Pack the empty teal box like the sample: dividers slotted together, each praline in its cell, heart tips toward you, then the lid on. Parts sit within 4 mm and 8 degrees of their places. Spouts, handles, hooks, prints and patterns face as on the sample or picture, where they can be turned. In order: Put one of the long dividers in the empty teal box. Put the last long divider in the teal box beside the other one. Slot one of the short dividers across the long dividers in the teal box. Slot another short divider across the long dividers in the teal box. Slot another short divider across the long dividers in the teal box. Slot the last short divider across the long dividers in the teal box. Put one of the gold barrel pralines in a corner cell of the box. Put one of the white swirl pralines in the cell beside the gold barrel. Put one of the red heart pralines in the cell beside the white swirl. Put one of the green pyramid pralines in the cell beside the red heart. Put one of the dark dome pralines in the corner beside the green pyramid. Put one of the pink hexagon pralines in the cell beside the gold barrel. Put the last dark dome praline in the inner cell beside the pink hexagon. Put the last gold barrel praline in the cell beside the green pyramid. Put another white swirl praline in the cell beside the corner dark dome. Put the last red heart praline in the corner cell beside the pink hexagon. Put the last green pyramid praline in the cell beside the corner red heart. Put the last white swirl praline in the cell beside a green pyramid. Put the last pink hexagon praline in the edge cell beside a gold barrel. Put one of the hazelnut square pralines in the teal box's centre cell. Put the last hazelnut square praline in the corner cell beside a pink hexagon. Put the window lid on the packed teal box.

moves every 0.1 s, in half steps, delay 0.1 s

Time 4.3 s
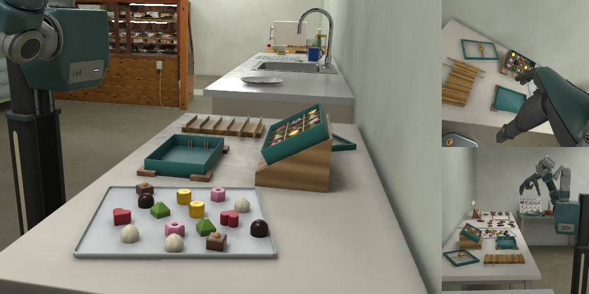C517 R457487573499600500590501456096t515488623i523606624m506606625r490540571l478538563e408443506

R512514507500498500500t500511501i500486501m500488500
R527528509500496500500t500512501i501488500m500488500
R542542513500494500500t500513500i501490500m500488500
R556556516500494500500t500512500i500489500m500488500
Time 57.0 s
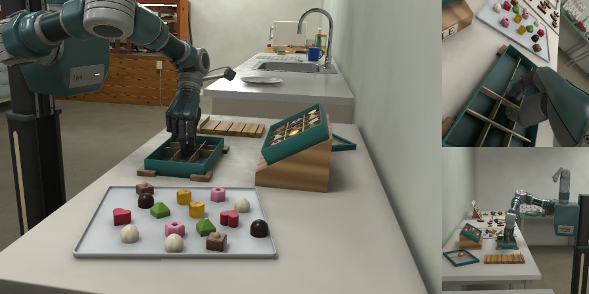C517 R481580517501600501483501402020t515529624i523564626m507564625r490540566l479539560e443500480

R505466559498468501500
R506474568498464501500
R506482572498460501500
R505486571500460500500
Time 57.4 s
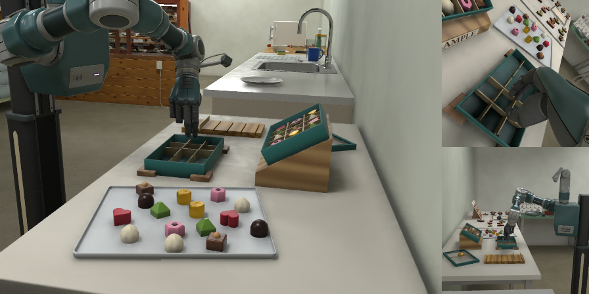C517 R482573527500600501503501400020t515529624i523564626m507564625r490540566l479539560e445495486

R505490571500460500500
R505492571500460500500
R506492572500460500500
R506494572500460500500e520520530
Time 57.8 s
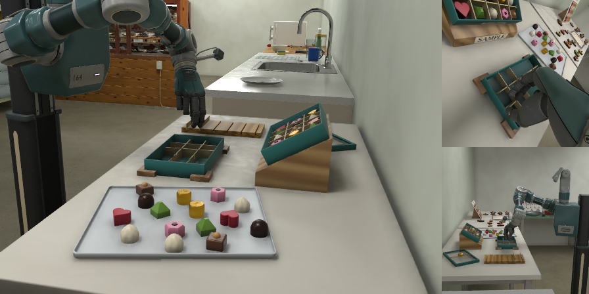C517 R483571542500600501531501405020t515529624i523564626m507564625r490540566l479539560e448493494

R505496571500460500500e523546521
R505498571500460500500e524560515
R505498571499462498500e521550522
R505498571499462498500e517530530
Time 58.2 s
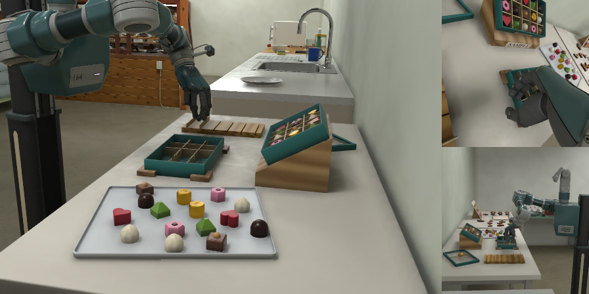C517 R485570556499600500557501418020t515529624i523564626m507564625r490540566l479539560e453500499

R505500571500460500500e512518530
R505500571500460500500e513526527
R504502569500460500500e512528530
R504504569500460500500e510516530
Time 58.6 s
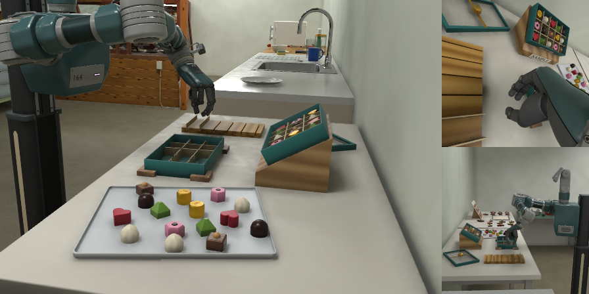C517 R486569568499600500575500434020t515529624i523564626m507564625r490540566l479539560e456506506

R504506569502460499500e510530530
R504508569501460497500e510534530
R504512564499464498500e508530528
R503514560500466500500e506528524
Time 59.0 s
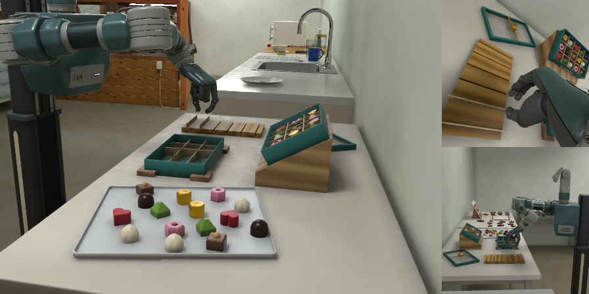C517 R487571584499600499592500461020t515529624i523564626m507564625r490540566l479539560e458512512

R502518547500474500500e505542516
R501520531502482499500e503548505
R500514514e501532502
hold
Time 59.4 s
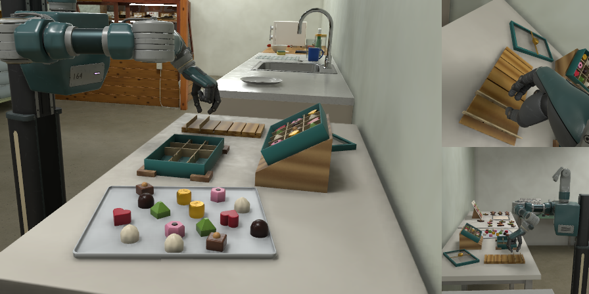C517 R488574594500600499598500480020t515529624i523564626m507564625r490540566l479539560e459519517

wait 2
R497500499
hold
R496500498
hold
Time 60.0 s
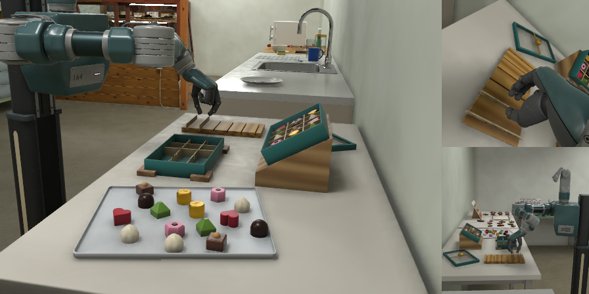C517 R488575595500600499598500480020t515529624i523564626m507564625r490540566l479539560e459521517

hold
hold
R497518499t500503500i500497500m500497500
R497534499t500505500i500495500m500495500e499536498
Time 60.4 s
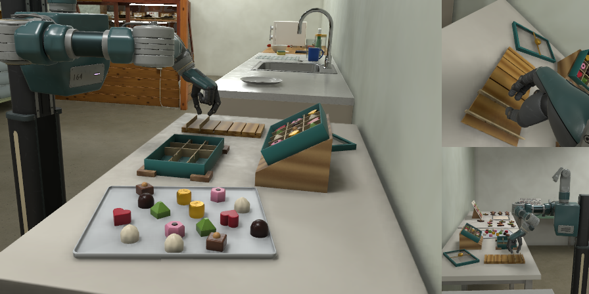C517 R488575594500600499598500480020t515529624i523564626m507564625r490540566l479539560e459521517

R497534499501500502500t500505500i500494500m500495500e498546497
R497522499t500505500i500494500m500495500e497538492
R497510499t500504500i500494500m500495500e498522497
Rt500504500i500494500m500495500e499508498
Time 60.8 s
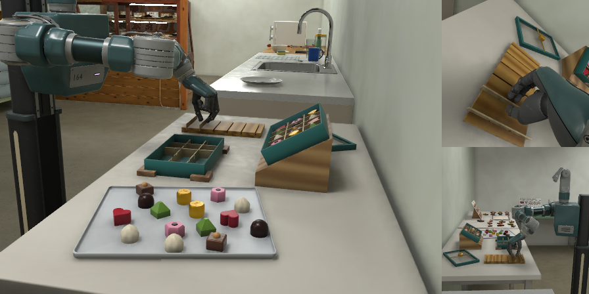C517 R488581594499600500598501480008t515535624i524558626m507558625r490540566l479539560e459528516

R498500501t500504500i500495500m500494500
Rt500505500
Rt500503499i499497499m500499499
Rr500500498l500500498
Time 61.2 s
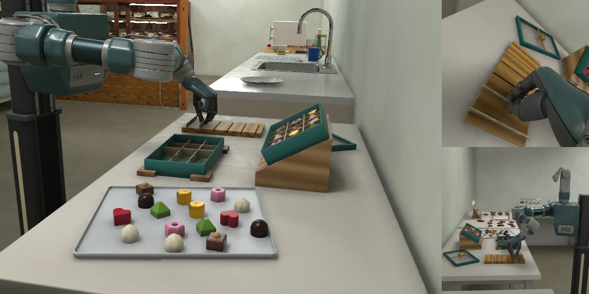C517 R488582594499600500598501480000t515538625i524553626m507553626r490540566l479539560e459529516

Rr500500497
Ri500498499
R498498501
R498496501
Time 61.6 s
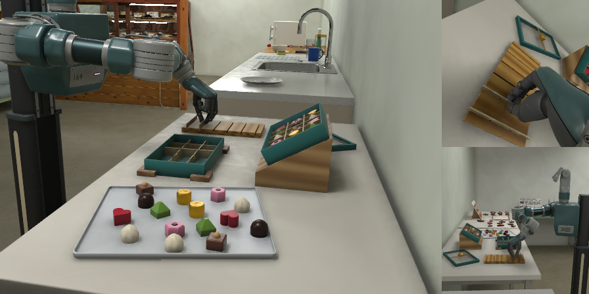C517 R488582594499600500598501480000t515538624i524553626m507553625r490540564l478539558e459529516

R498490501
R497482499
R497478499r500501499l501501499
R498474497500502500500
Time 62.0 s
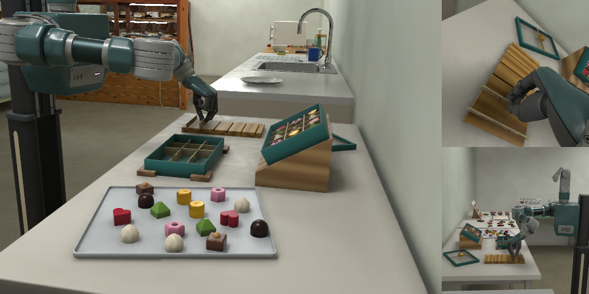C517 R488581594499600500598501480000t515538624i524553626m507553625r490540563l478539558e459528516

R497470485500508500500e500474493
R495466470500516500500e499468484
R493468452500524500500e497478469
R492472436500532500500
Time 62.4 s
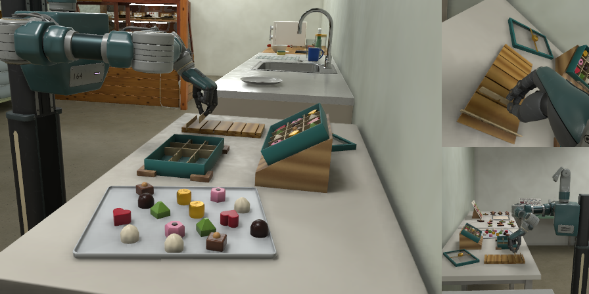C517 R487574591499600500597501475000t515538624i524552626m507554625r490541563l479540557e459523514

R491476427500536500500e491456460
R490482426500538500500e489446462
R490486426500538500500e488458463
R490488426498540501500e486462464
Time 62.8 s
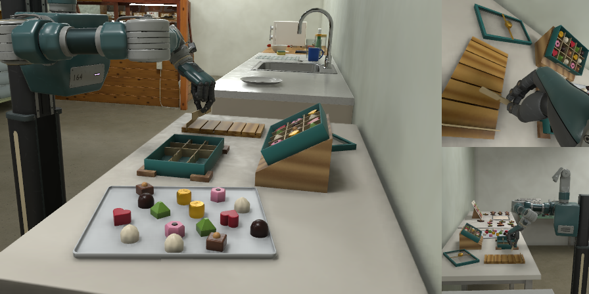C517 R486569577500600501588501452000t515538624i524552626m507554625r490541563l479540557e457515507

R492490424498540501500e484466460
R491490427498538501500
R490494426500538500500e481476460
R492494424500538500500e476452463
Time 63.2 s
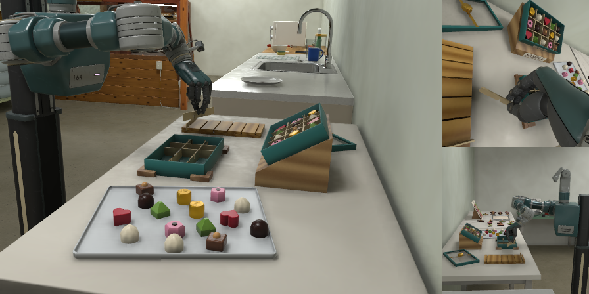C517 R484567561499600500571501430000t515538624i524552626m507554625r490541563l479540557e454510498

R492494424498538501500e473440465
R491496427498538501500e472440471
R491498427500540500500e469442475
R491498427500540500500e470456472
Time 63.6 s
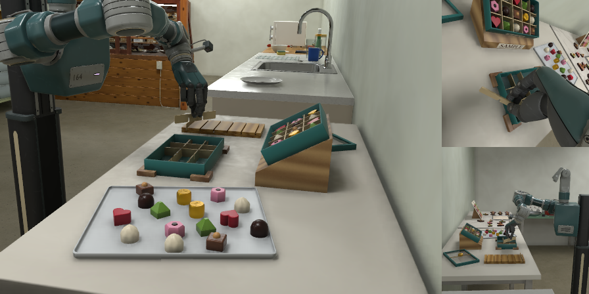C517 R483566547499600501553501415000t515538624i524552626m507554625r490541562l479540557e449499491

R490498426498538501500e472474468
R490500426498538501500e470474469
R491502427500538500500e471482466
R491502427500538500500e473492465
